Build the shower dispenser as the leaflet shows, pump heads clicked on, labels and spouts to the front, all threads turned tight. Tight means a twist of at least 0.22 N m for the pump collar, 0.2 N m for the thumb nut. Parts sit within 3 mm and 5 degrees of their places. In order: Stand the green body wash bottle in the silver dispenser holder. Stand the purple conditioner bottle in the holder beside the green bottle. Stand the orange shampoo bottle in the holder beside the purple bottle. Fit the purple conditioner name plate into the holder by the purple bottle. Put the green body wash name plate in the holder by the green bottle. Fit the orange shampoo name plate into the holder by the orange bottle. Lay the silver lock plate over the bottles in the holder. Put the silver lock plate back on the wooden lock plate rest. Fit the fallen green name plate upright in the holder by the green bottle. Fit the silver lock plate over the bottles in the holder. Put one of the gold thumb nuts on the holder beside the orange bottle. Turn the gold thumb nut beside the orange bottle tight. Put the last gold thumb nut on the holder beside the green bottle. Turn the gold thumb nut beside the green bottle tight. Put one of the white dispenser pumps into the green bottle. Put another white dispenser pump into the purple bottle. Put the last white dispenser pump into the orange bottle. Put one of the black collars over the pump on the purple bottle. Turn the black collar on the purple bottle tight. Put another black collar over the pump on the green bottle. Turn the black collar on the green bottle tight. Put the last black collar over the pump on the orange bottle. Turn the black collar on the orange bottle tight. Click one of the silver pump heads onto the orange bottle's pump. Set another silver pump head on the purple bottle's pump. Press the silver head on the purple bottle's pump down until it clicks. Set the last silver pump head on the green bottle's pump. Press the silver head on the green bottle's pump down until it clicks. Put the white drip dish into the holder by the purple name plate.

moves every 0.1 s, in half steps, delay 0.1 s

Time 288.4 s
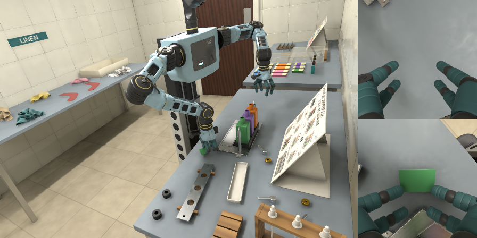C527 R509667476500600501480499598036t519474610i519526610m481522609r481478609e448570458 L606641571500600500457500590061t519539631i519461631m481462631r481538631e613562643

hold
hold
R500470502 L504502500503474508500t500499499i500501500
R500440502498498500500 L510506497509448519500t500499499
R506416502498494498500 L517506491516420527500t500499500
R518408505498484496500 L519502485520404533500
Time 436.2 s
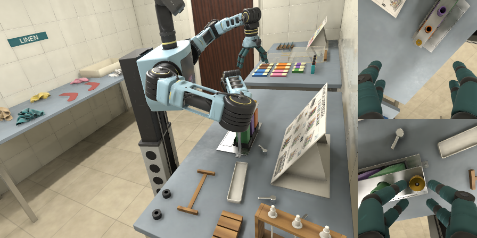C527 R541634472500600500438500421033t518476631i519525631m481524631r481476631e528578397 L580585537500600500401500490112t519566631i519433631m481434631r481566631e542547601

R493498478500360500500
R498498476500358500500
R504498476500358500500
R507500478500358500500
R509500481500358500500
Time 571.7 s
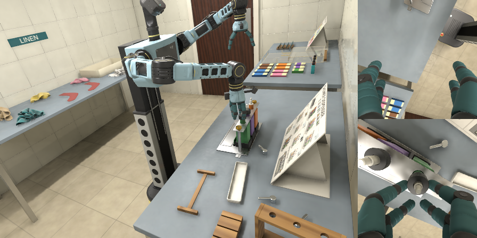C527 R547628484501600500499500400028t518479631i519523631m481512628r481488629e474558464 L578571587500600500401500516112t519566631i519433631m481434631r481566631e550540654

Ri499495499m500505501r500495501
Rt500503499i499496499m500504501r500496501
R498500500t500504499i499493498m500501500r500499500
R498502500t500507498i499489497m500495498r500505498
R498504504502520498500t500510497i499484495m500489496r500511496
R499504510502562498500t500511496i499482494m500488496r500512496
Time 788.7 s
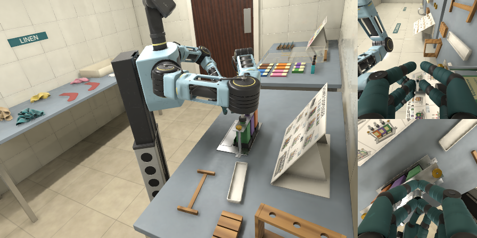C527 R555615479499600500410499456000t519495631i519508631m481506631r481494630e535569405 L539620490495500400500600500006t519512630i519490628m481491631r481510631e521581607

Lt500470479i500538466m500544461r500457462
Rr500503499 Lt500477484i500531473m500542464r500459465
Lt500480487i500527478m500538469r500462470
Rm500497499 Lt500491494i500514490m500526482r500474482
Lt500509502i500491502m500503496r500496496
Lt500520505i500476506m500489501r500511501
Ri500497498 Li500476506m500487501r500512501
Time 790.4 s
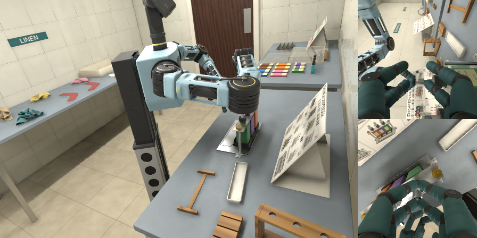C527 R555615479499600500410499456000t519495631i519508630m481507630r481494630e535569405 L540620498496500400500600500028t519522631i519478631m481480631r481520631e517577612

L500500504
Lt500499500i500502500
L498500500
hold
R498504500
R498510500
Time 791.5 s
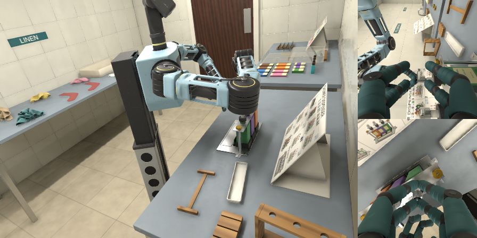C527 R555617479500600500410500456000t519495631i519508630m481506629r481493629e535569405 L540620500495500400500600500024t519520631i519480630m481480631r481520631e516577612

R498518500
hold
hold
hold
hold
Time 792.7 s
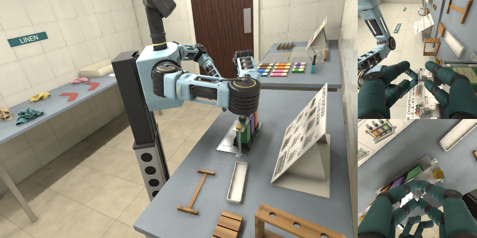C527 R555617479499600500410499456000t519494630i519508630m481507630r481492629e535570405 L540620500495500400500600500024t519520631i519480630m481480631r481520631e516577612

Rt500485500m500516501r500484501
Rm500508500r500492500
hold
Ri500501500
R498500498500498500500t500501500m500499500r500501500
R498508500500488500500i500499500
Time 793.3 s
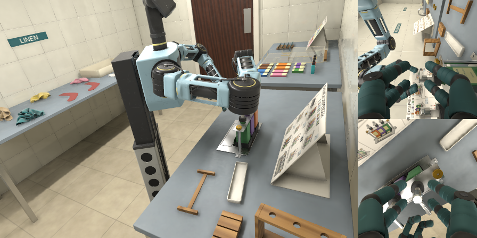C527 R555617479499600500410499456034t519475631i519525631m481526631r481474631e535569405 L540620500495500400500600500024t519520631i519480630m481480631r481520631e516577612

R500516500500480500500t500502500i500498500m500497500r500503500
R500522502500480500500t500508498i500486496m500487496r500512496
R500524500t500502500i500498500m500498500r500502500
Rt500509497i500485495m500485495r500514495
R498510500t500498501i500505501m500503501r500497501
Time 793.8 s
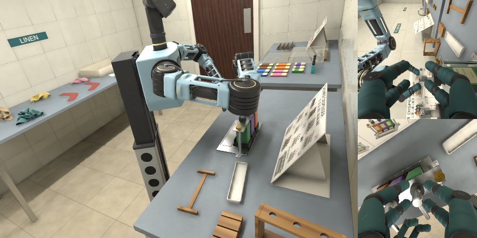C527 R555620479499600499415499447021t519480630i519517630m481519630r481481630e535570406 L540620500495500400500600500024t519520631i519480630m481480631r481520631e516577612

Rt500497501m500504501
Rt500501502i500500502m500504502r500496502
Rt500503501i500497501m500502501
Rt500505500
R498498498t500503499i500496499m500494499r500505499
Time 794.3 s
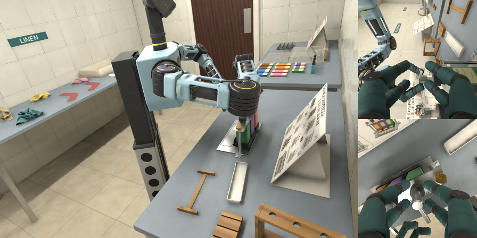C527 R555621479499600499416499446018t519482631i519517631m481521631r481478631e535571406 L540620500495500400500600500024t519520631i519480630m481480631r481520631e516577612

Rt500514494i500480491m500477491r500522492
Rt500502500i500498500m500495500r500505500
Rt500501499i500497499m500494498r500506498
Rt500510495i500484491m500476488r500524488
Rt500522487i500468477m500461475r500539475
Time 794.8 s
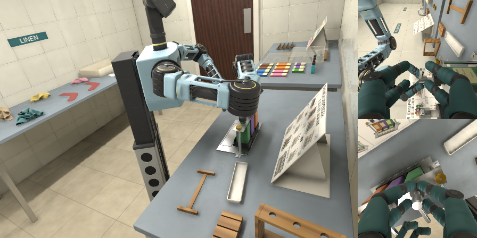C527 R555621479499600500416499446003t519489629i519508629m481517631r481482631e535571406 L540620500495500400500600500024t519520631i519480630m481480631r481520631e516577612

R498498500t500521487i500470477m500460473r500539473
R498496500t500515492i500478485m500467480r500533481
R498494500t500508496i500487492m500475487r500525488
R498492500t500502499i500496497m500484493r500516493
Rt500495502i500505502m500493498r500507498
Rt500492502i500510503m500498499r500502499
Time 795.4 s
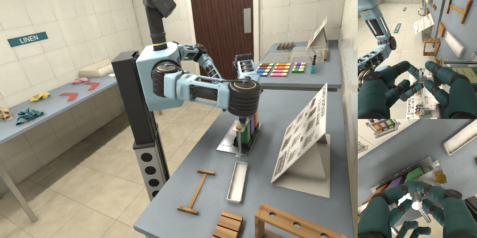C527 R555621479499600499416499446000t519492628i519504627m481516630r481483630e535571406 L540620500495500400500600500024t519520631i519480630m481480631r481520631e516577612

Rt500494502r500502499
Rt500507497i500491495m500481492r500518492
Rt500521489i500471481m500465479r500535480
Rt500527482i500463469m500456466r500544467
Rt500519488i500473478m500459471r500540472
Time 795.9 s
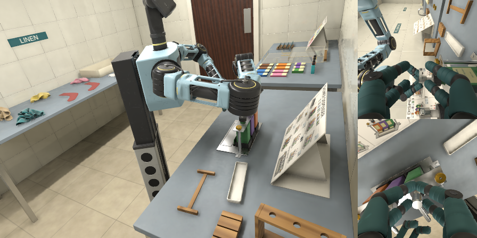C527 R555621479499600499416499446000t519493627i519503625m481515630r481484630e535571406 L540620500495500400500600500024t519520631i519480630m481480631r481520631e516577612

R498500500t500513493i500481486m500466479r500533480
R498502498t500509495i500486490m500470483r500529484
R498504498t500502498i500494495m500478488r500522489
Rt500489503i500512503m500494497r500506498
Rt500480505i500525506m500507501r500493501
Rt500481504i500524506m500509501r500492501
Rt500490502i500516504m500509501r500491501
Ri500506501m500505500r500495500
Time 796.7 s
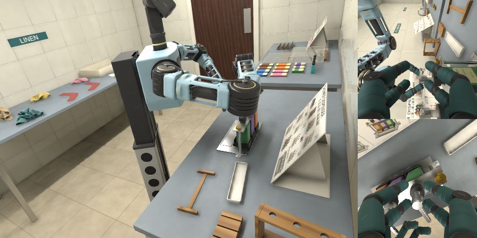C527 R555621479499600500416499446030t519475631i519521630m481520631r481480631e535571405 L540620500495500400500600500024t519520631i519480630m481480631r481520631e516577612

R496498500t500501500m500501500r500499500
Ri500499500
Rt500502500
hold
hold
Rt500501500i500499500
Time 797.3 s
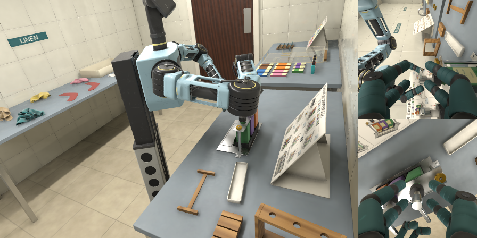C527 R555621479499600499416499446035t519474631i519526631m481524631r481476631e535571406 L540620500495500400500600500024t519520631i519480630m481480631r481520631e516577612

R498488498t500505500i500496500m500495500r500504500 L494504504506500498500t500501500i500498500m500499500r500501500
R496466496500502500500 L487514509514502493500
R491456479500508500500t500505500i500496500m500495500r500504500 L479526517527502488500t500503500i500497500m500497500r500503500
R483460455500518500500t500504500i500496500m500497500r500504500 L475534522535502482500
R473482420500530500500i500496500 L472540526541502479500t500504500i500496500m500496500r500504500
R465508390500542500500t500507498i500490497m500489497r500511497 L472544526548502475500
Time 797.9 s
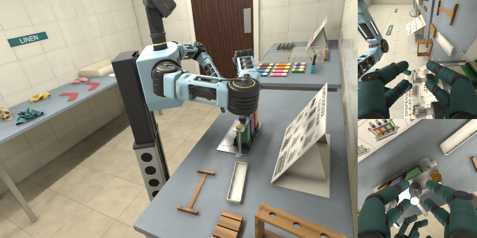C527 R554616476499600500414499450024t519481631i519521631m481519631r481480631e534569403 L538624503495512401506599512029t519523631i519478631m481477631r481523631e515574614

R458532369500548500500t500501500i500498500m500499500r500501500 L477546523552504473500t500505500i500495500m500495500r500505500
R455548363500552500500r500498501 L481548521556504471500
R456552369500550500500t500497501 L487546519554504471500t500505500i500495500m500495500r500505500
R459548387500544500500i500502501 L493540518548502475500m500496500r500504500
R466542404498538500500r500499500 L499534514542500477500
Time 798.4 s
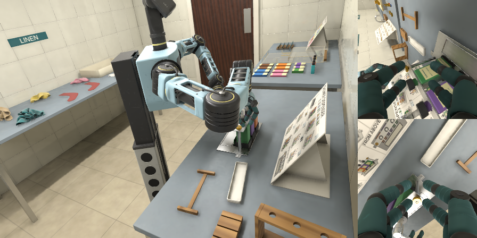C527 R547621452500600501402500480018t519483631i519517630m481517631r481483631e513569383 L533634507498546411523587544041t519529631i519472631m481472631r481528631e516563615

R468542410498536502500m500501500 L501534512541500479500t500504500i500495500m500496500r500504500e547450457
R464550398498540502500 L505538510548502475500e554454445
R459558383498544500500 L509544509556504473500t500505500i500494500m500495500r500506500e560462434
R456566371498548500500 L512546505560504472500m500496500r500504500e565472420
R456566373498548500500 L518544499560504470500t500503500m500496500r500504500e566486414
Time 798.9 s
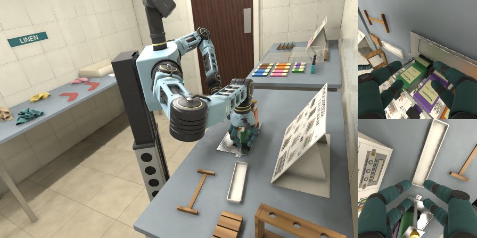C527 R540631431500600501400500508020t519482631i519518631m481518631r481482631e491565374 L534643510508570430537564568052t519534631i519466631m481467631r481533631e526553606

R461560387500544500500 L526540496558502470500e560506412
R470546412498534500500 L531536492556502471500e556516413
R479528445498522500500e462488500 L535534492552502473500e547526415
L533530490546502477500e539532422
L533526488539502478500e533528426
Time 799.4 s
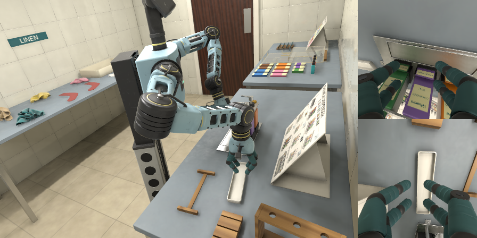C527 R533643410499600500406499535020t519482631i519518631m481518631r481482631e474558372 L540651510523590462548524585057t519537631i519464631m481463631r481537631e538554589

L529520490533500482500e524524431
Re502500500
L508506497510500495500
hold
hold
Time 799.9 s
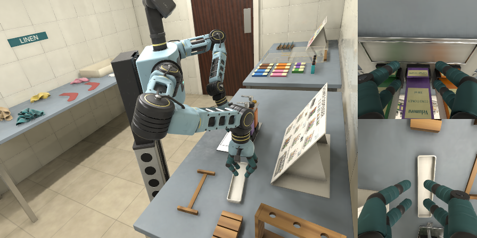C527 R533643409500600500407500536020t519482631i519518631m481518631r481482631e473558372 L546656508532593481550501587057t519537631i519464631m481463631r481537631e542558578

hold
hold
L498498502
hold
R500498504
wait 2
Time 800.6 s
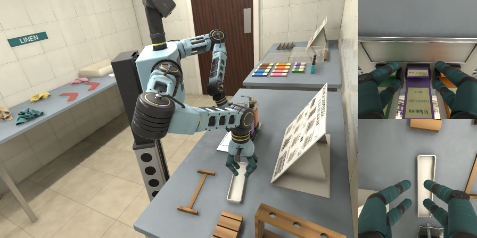C527 R533643409500600500407500536020t519482631i519518631m481518631r481482631e473558372 L546655508532593481550500587057t519537631i519464631m481463631r481537631e542558577

hold
L506512498e500522504
L514524497e497538510
L516532495e498544506
L514532495
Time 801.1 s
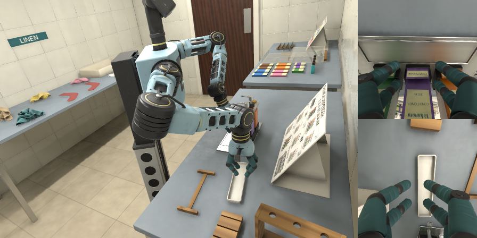C527 R533643409500600500407500536020t519482631i519518631m481518631r481482631e473558372 L547658508532593481550500587057t519537631i519464631m481463631r481537631e542560578

L508526497
L506520496500500498500
L502512498
L500506500
hold
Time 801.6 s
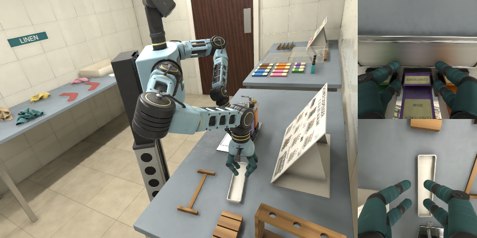C527 R533643409500600500407500536020t519482631i519518631m481518631r481482631e473558372 L549662507533593481550500587057t519537631i519464631m481463631r481537631e542565577

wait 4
L498500504
hold
hold
hold
Lt500499500i500502500m500502500r500498500
Li500500501m500501500r500499500
L500498500t500495500i500505500m500505500r500495500e498508506
Lt500495500i500505500m500505500r500495500e497510508
Lt500495500i500505500m500505500r500495500
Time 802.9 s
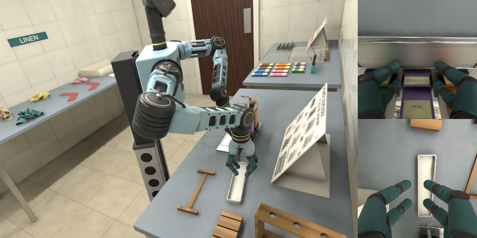C527 R533643409500600500407500536020t519482631i519518631m481518631r481482631e473558372 L549663507533593482550500587054t519535631i519465631m481465631r481536631e542566577

Lt500499500i500502500m500502500r500498500
R498498502 Lt500495499i500507499m500509499r500492499
Lt500491498i500514497m500515497r500485497
Lt500489497i500517496m500519496r500482496
Lt500502501i500496501m500502500r500499500
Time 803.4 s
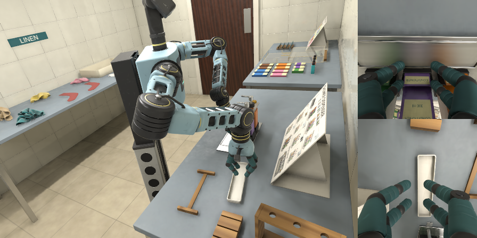C527 R533643409500600500407500536020t519482631i519518631m481518631r481482631e473559372 L549663507533593481550500587037t519527630i519474630m481469631r481531631e542567578

Lt500506502r500499501
hold
Lm500503500
Lm500504500r500497500
Lr500496500
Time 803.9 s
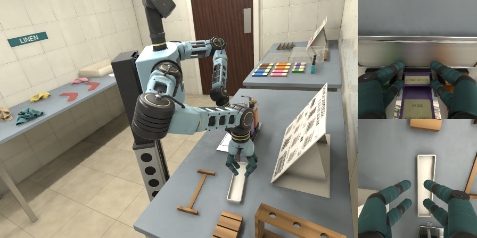C527 R533643409500600500407500536020t519482631i519518631m481518631r481482631e473559372 L549662507533593481550500587042t519529631i519471631m481468631r481532632e542567578

hold
Lm500505500r500495499
L498502502500500498500
L498502502496500494500r500495499
L496504504495502490500m500506500
L496504504493502486500r500494499e491526519
L494504504493502486500m500506499
L494502504493502486500r500494499e485538523
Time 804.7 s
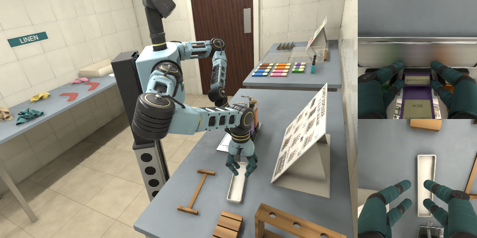C527 R533643409500600500407500536020t519482631i519518631m481518631r481482631e473559372 L549663507537591479550499586042t519529631i519471631m481469632r481531631e541569580

L494502504493500490500m500507499r500493499
Lm500507499
L498500502
L500498502500500498500r500492499
Lm500508498
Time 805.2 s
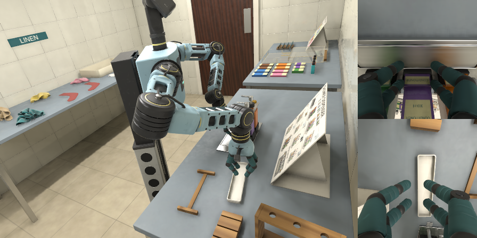C527 R533643409500600500407500536020t519482631i519518631m481518631r481482631e473558372 L549663507543587475551500586042t519529631i519471631m481469632r481531631e539574583

hold
L498500502r500491499
hold
Lt500508500i500493500m500500499r500499499
Lm500499499r500500499
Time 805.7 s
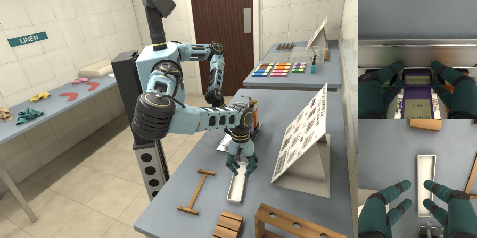C527 R533643409500600500407500536020t519482631i519518631m481518631r481482631e473558372 L549663507543587476551499586043t519529631i519470631m481469631r481531631e539574583

Li500494500m500499499r500501499
Lm500499500r500501500
Lm500498500r500502500
Lm500497500r500503500
L496496502m500497501r500504500
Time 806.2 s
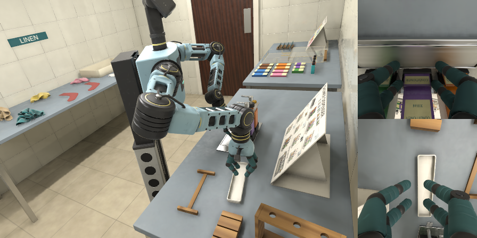C527 R533643409500600500407500536020t519482631i519518631m481518631r481482631e473558372 L549663507543587476551499586057t519537631i519464631m481466630r481533631e539574583

L494490504
L490480507
L485470509m500499500
L481460511
L477452515
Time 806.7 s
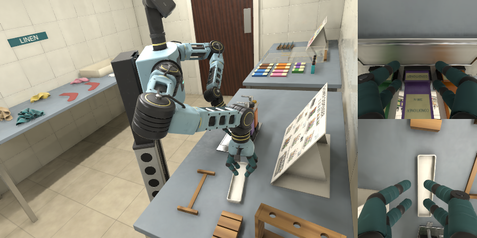C527 R533643409500600500407500536020t519482631i519518631m481518631r481482631e473558372 L547660508543587476551499586057t519537631i519464631m481464631r481536631e539573584

L477454515
L483468509
L492484505
hold
hold
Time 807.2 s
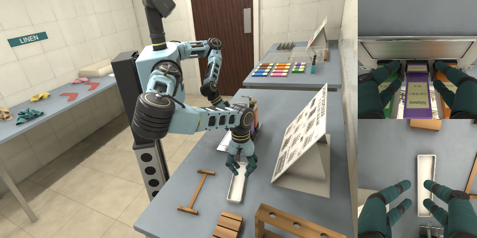C527 R533643409500600500407500536020t519482631i519518631m481518631r481482631e473558372 L544653510543587476551499586057t519537631i519464631m481463631r481536631e538569588

hold
hold
hold
hold
hold
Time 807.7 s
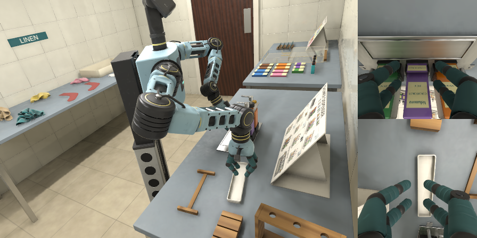C527 R533643409500600500407500536020t519482631i519518631m481518631r481482631e473558372 L544653510543587476551499586057t519537631i519464631m481463631r481536631e538569588

hold
hold
R498520502 L489484511500498500500
R498542502 L484470525500496502500
R498560502 L503462548504484506500
